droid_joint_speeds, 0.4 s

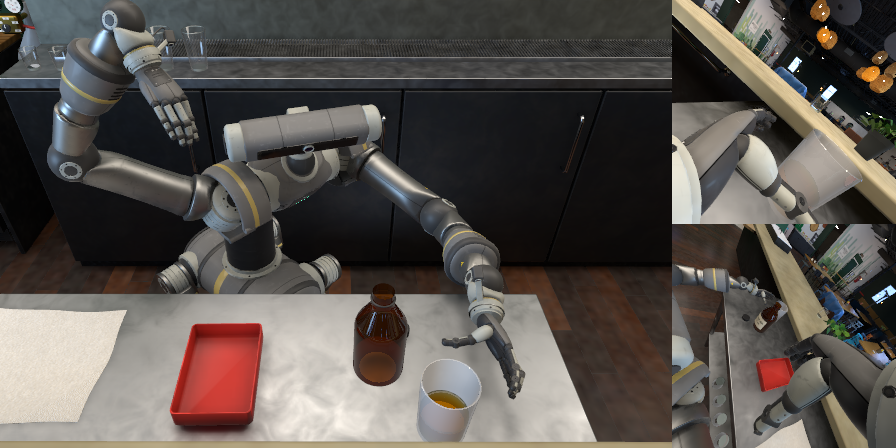R joints 91 129 34 101 -38 115 -147, 310 -301 380, 0 0 -100, 100 0 0, 81, tips 13 -10 103, 18 89 104, 3 90 105, -11 90 102, -24 88 86. L joints 119 7 -58 59 -96 24 -118, 917 -152 94, 0 -99 -14, -100 0 0, 81, tips 12 29 92, 18 -107 93, 3 -107 94, -11 -107 91, -25 -102 74. Torso joints 55. Camera 1132 -704 838, -56 55 -62, 71 71 0

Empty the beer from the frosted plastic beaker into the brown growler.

[0.00, 0.00, 0.00, 0.00, 0.00, 0.00, 0.00, 0.00, 0.000, 0.000, 0.000, 0.000, 0.000, 0.000, 0.000, 0.000, 0.000, 0.000, 0.000, 0.000, 0.000, 0.000, 0.000, 0.06, -0.35, -0.04, -0.35, -0.05, -0.13, -0.03, 0.00, 0.000, -0.001, -0.002, 0.000, 0.007, 0.003, 0.000, 0.000, 0.000, 0.000, 0.000, 0.002, 0.000, 0.000, 0.000, 0.000]
